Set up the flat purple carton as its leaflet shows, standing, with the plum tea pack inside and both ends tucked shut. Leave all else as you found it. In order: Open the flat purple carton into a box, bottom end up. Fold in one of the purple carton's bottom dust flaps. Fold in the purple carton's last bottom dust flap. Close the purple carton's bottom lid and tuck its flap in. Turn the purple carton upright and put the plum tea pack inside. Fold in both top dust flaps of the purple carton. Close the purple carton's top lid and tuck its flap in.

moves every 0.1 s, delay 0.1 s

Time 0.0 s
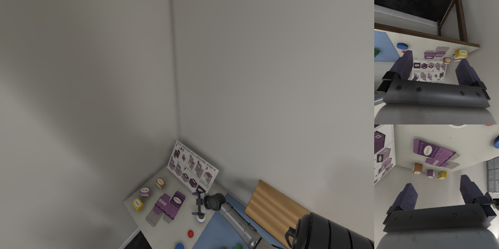C541 R511724319436575517495518402094e586665248 L423729240520582554415486552094e478669168 E453541

hold
E509503
E530511
E562523
E594536
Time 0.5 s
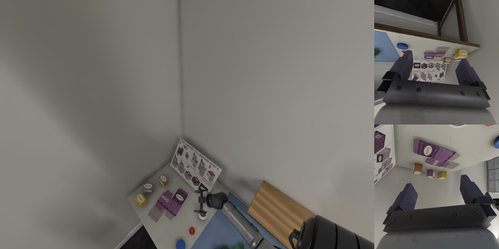C543 R521724318438575524484518403094e587664238 L425728248525582551422486560094e471668171 E459543

E622546
E639553
E645555
E639553
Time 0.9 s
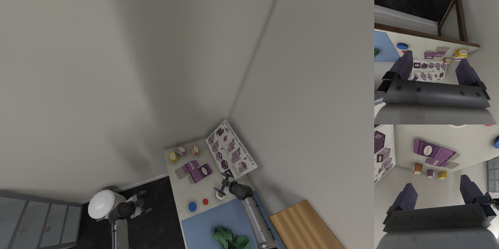C554 R558720301456575550441518421094e580661199 L441725284546582534459486590094e446665194 E487554

E622546
E594535
E559522
hold
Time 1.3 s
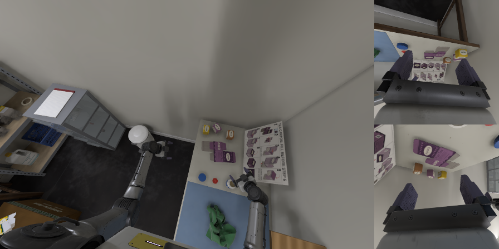C565 R584718266486575565410518460094e553659168 L473722309557582507508486599094e433662228 E516565

hold
hold
hold
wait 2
R495504503
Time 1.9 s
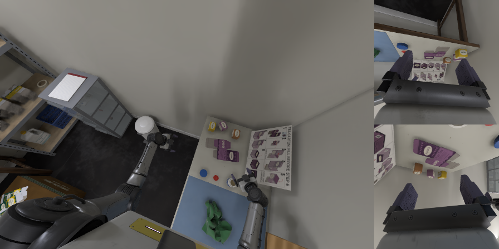C566 R585717261491575566408518466094e548658165 L478722311557582503514486598094e433661233 E520566

R490508507 L500500499501501500460
R484510512 L501500496505505501460
R481511515 L504500492511510502460
R478512518 L507498488516515503500
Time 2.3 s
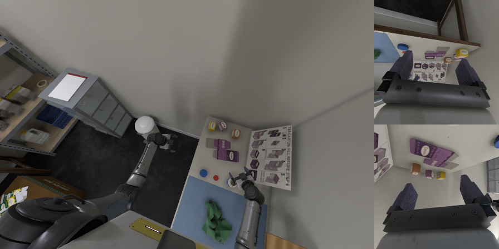C566 R580721265491575566408518466094e545659169 L478722310556582505520481596094e431662231 E520566

R477511521 L510495487520518505500
R477509523 L512491487523521507460
R478506524500498499500 L514487489525524507460
R478505525499491493500 L514484493525525509460
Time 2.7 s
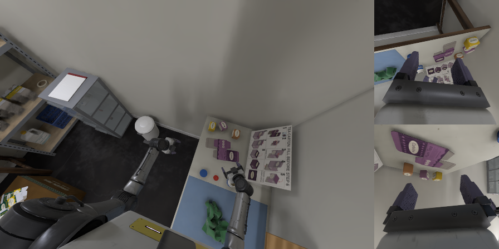C566 R572725273491575566408518466094e540660176 L482720305553584514544459580067e428661225 E520566

R478503526498482486500 L514482495525524510460
R479501526498476481500 L514481498524524511460
R480501526498473480500 L513480499523525512460
R481499527498471480500 L513480502523524513467
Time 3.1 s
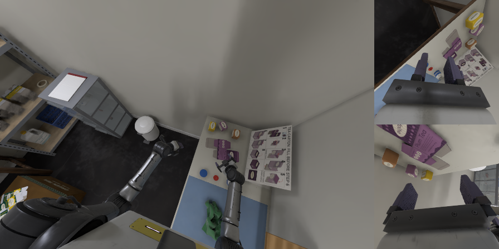C566 R562726285490578562423533445094e540661184 L488712302548584527575445538032e422660222 E520566

R481497527498470481500e521500523 L513480503522524515500
R482496526498470481500e521499525 L513480503521524516500
R482496527499470482500e519497528 L512480504521524517500
R481494528499470483500e518496531 L512480505521523518500
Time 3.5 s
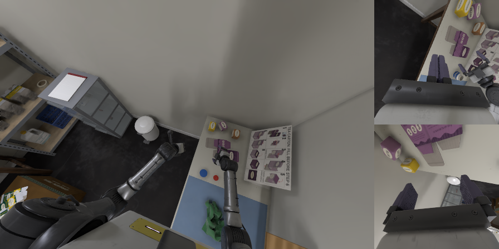C566 R552725298488584553475549417094e550661198 L494702303540582540592464483000e416660230 E520566

R483493528499470484500 L513480504520523518500
R484492527499469484500 L514480504519523519500
R484491527499468485500 L513480505519523521500
R484490527499468486500 L513480505518522522500
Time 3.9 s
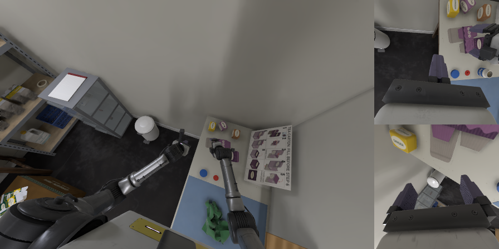C566 R546723309487587547521548415094e556659209 L499694305534579551586496449000e415659237 E520566

R485488528499468487500 L514481505517522523500
R485487527499468487500 L515481504516521524500
R486487527500467487500 L515481504516521524500
R486486526500467489500 L516483503515521525500
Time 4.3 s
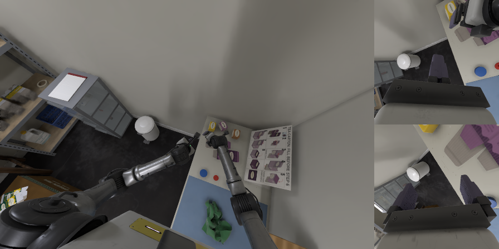C566 R538717322485592537573536442094e560651230 L506684307525574563553544428000e419657252 E520566

R486484526499467490500 L517484503514520526500e516493531
R488483526500466490500 L518486501513518525500e519493528
R489482526500466490500 L517490499511516524500e519494523
R489481524500466491500 L515494496509513521500
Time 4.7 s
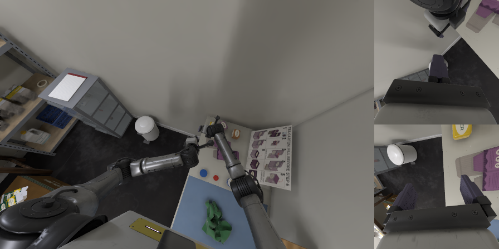C566 R533711334483594529597521487094e558640247 L514678308517567572509572431000e426655264 E520566

R489478523500466492500 L512496497507510516500
R492476521500465493500 L506499498503506509500
R493474520501465494500 L502500499501502503500
R496472516501465495500
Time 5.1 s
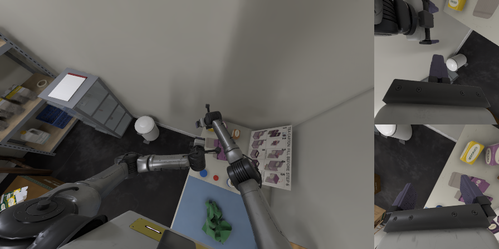C566 R529702343482596520594511532094e555631258 L518676307514564575485577437000e430654267 E520566

R499470511501465495500
R505469504501465495500 L500500500
R508469496501465496500
R512472487501465498500
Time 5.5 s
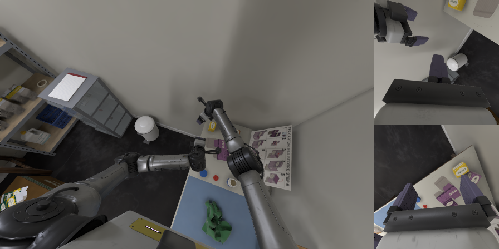C566 R529689348481597512565504576094e554622265 L518676307513564576485577438000e431654267 E520566

R514475482501465499500e534500492
R514481479501467499500
R514484479501470499500
R512489481500475500500
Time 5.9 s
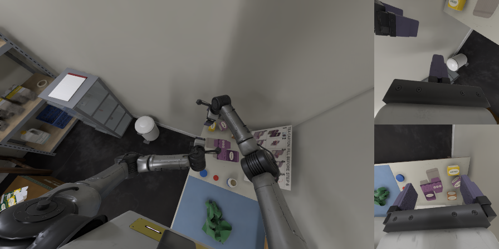C566 R534678341480598503518500598094e568622262 L518676307514564576485577438000e430654267 E520566

R509492485500480501500
R505496491500488501500
hold
hold
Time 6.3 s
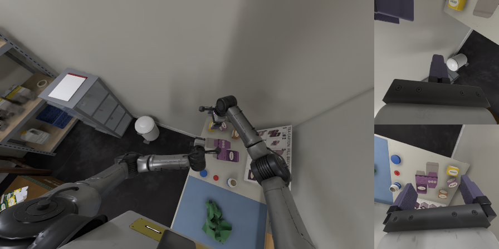C566 R538674334479598498488500599094e576623259 L518676307514564576485577438000e430654267 E520566

hold
hold
Re494506498
Re487513496
R499500500e484515495
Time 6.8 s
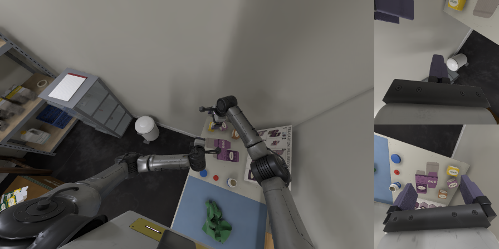C566 R538674334479598498488500599094e575624258 L518676307514564576485577438000e430654267 E520566

Re483514495
Re482513495
Re481511495
Re483509497
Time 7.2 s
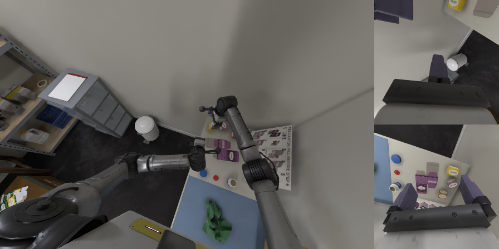C566 R538674334479598498488500599094e568630256 L518676307513564576485577438000e430654267 E520566

hold
hold
hold
hold
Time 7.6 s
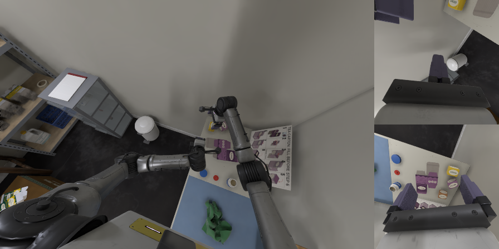C566 R538674334479598497488500599094e563632255 L518676307513564576485577438000e430654267 E520566

hold
B500500492
B500500477
B500500459
B500500446
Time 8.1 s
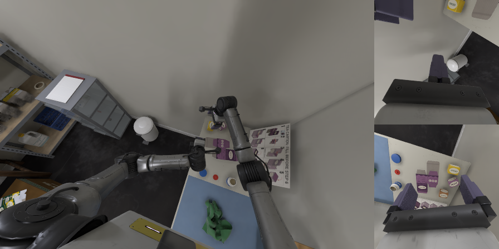C566 R538674334479598498488500599094e564632255 L518676307513564576485577438000e430654267 E520566

B500500440
B500500441
B500500449
B500500462
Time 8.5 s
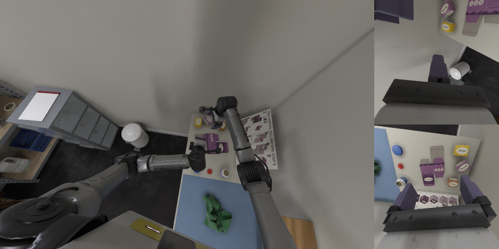C566 R538674334479598498488500599094e563632255 L518676307513564576485577438000e430654267 E520566

B500500480
hold
hold
hold
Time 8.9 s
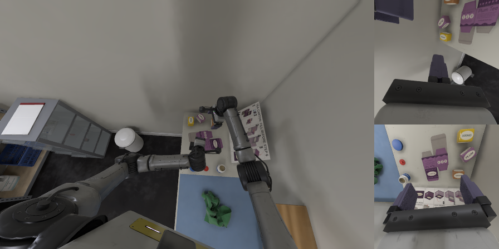C566 R538674334479598498488500599094e563632255 L518676307513564576485577438000e431654267 E520566

hold
hold
R500501500 L500501500
R500505500e500505500 L500505500e500505500
R500509500e500510500 L500509500e500510500
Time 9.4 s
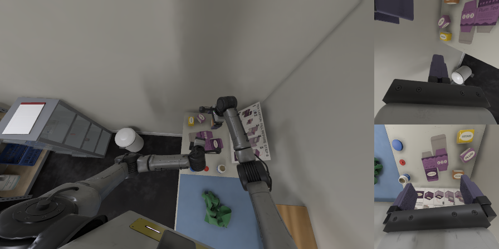C566 R538674334479598498488500599094e563632255 L518676307513564576485577438000e430654267 E520566

R500514499e500514500 L500513500e500514500
R500517500e500517500 L500517500e500517500
R500521500e500520500 L500522500e500520500
R500525500e499521500 L500525500e500521499
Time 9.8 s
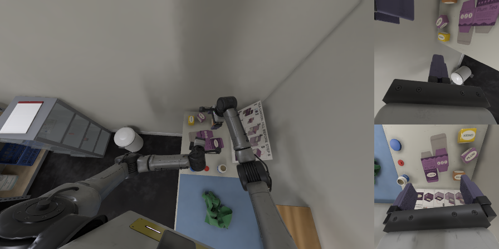C566 R538674334479598498488500599094e563633255 L518677307514564576485577438000e430655267 E520566

R500524500e499520500 L500524500e500521499
R500520500e500520500 L500520499e500520500
R500520500e500520500 L500520500e500520500
R500520500e500520500 L500519500e500520500
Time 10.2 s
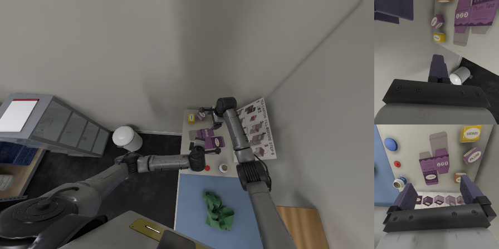C566 R538675334479598498488500599094e563632255 L518678307513564576485577438000e430654266 E520566

R500520500e500520500 L500520500e500520500
R500520500e500520500 L500521500e500520500
R500520500e500520500 L500520500e500520500
R500519500e500520500 L500518500e500520500
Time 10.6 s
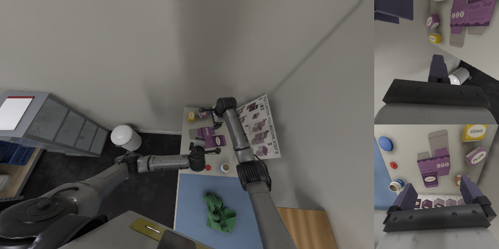C566 R538676334479598498488500599094e563632255 L518678307513564576485577438000e430654266 E520566

R500520500e500520500 L500519500e500520500
R500520500e500520500 L500520500e500520500
R500519500e500520500 L500519500e500520500
R500519500e500520500 L500520500e500520500
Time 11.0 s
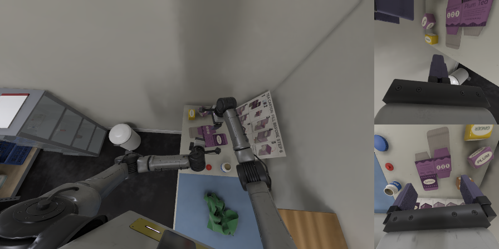C566 R538676334479598498488500599094e563632255 L518678307513564576485577438000e430654266 E520566

R500519500e500520500 L500520500e500520500
R500520500e500520500 L500520500e500520500
R500521500e500520500 L500520500e500520500
R500521500e500520500 L500520500e500520500
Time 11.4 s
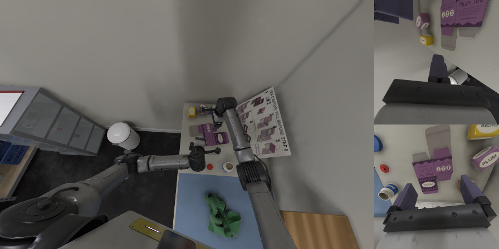C566 R538676334479598498488500599094e563633255 L518678307513564576485577438000e430655266 E520566

R500519500e500520500 L500520500e500520500
R500518500e500520500 L500519500e500520501
R500520500e500520500 L500520500e500520500
R500520500e500520500 L500520500e500520500
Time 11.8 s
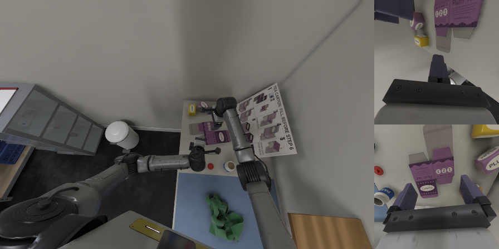C566 R538675334479598498488500599094e563632255 L518678307513564576485577438000e430654266 E520566

R500520500e500520500 L500520500e500520500
R500520500e500520500 L500520500e500520500
R500518500e501519500 L500518500e500520501
R500514500e501519500 L500514500e501520502
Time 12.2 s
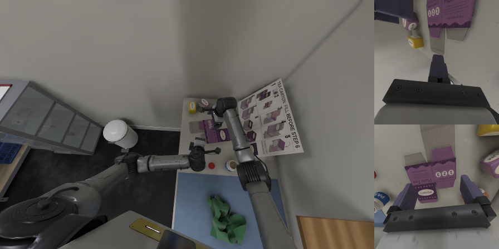C566 R538675334479598498488500599094e563633255 L518678307513564576485577438000e430655266 E520566

R500509500e501514500 L500509500e501515501
R500505500e500506500 L500504500e500507500
hold
R500501500
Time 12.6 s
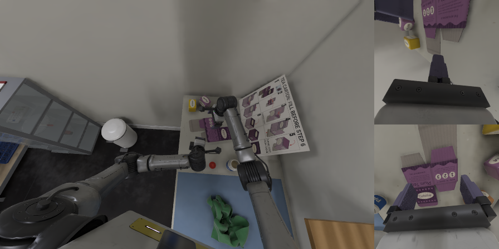C566 R538674334479598498488500599094e563632255 L518676307514564576485577438000e430654267 E520566

hold
L500501500
hold
R500507498
R501516493
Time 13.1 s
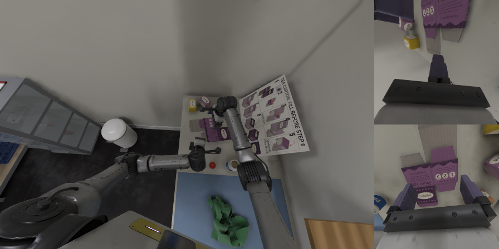C566 R538675334479598498488500599094e563632255 L518676307514564576485577438000e430654267 E520566

R503524490
R503528489 L501501499
R502529492 L501501500
R501527495
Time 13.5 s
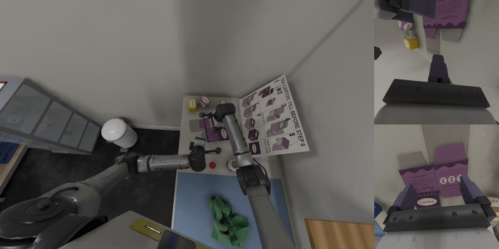C566 R539685330479598497488500599094e564635251 L518676307513564576485577438000e431654267 E520566

R501522498
R501516499
R500511500 L501501500
R499508500
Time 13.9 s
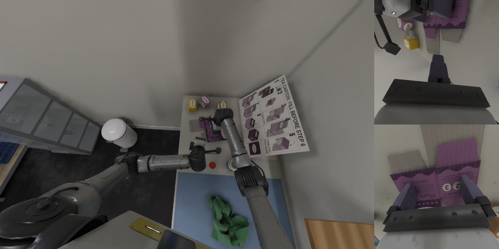C566 R539693329479598497488500599094e562637251 L518677307513564576485577438000e431654267 E520566

R496507500500503500500 L495500501500503500500
R491507499500507500500 L486500504500507500500
R483507497500510500500 L476500507500510500500
R476506495500513501500 L470500507500512500500
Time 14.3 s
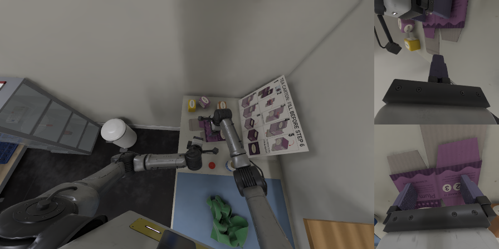C566 R538694330480598499495500600094e561637250 L515677308519564575481577439000e426653268 E520566

R472506494500515502500 L467501508500515500500
R473507494500516501500 L466501510500516500500
R474507494500516501500 L468500511500516500500
R475507494500515502500 L470500511499515500500
